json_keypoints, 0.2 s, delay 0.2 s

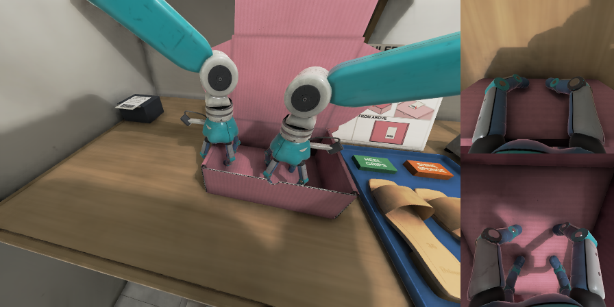R 442 -60 15, 0 0 -100, -70 72 0, 66, tips 0 -40 123, 40 0 123, 0 39 123, -40 0 123. L 460 102 31, -1 0 -100, 73 69 -1, 34, tips 0 26 121, 26 0 121, 0 -21 119, -21 0 119. Base. Head 12 41. Camera 157 17 321, 74 15 -66, 20 -98 0
{"right": {"points": [441.9, -60.0, 135.0, 471.5, -90.3, 14.8, 411.8, -29.0, 15.1], "thumb": [0.0, -40.0, 123.0], "index": [40.0, 0.0, 122.9], "middle": [0.0, 39.0, 122.9], "ring": [-40.0, 0.0, 122.9]}, "left": {"points": [460.4, 102.6, 150.8, 479.2, 120.9, 30.7, 440.1, 83.9, 31.0], "thumb": [0.0, 26.3, 120.5], "index": [26.0, 0.0, 120.8], "middle": [0.0, -20.9, 118.9], "ring": [-21.2, 0.0, 119.1]}, "base": [0.0, 0.0, 0.000], "head": [0.202, 0.720]}

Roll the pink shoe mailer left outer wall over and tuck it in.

{"right": {"points": [439.2, -60.1, 119.0, 471.1, -93.5, -1.1, 406.4, -26.9, -0.9], "thumb": [0.0, -40.3, 123.0], "index": [42.1, 0.0, 125.0], "middle": [0.0, 46.0, 123.9], "ring": [-51.6, 0.0, 124.1]}, "left": {"points": [462.8, 105.4, 151.6, 469.5, 112.0, 31.5, 454.6, 97.9, 31.7], "thumb": [0.0, 10.1, 112.5], "index": [-1.7, 1.0, 104.7], "middle": [2.0, -3.4, 110.0], "ring": [-4.3, 1.0, 110.7]}, "base": [0.1, 0.0, 0.000]}
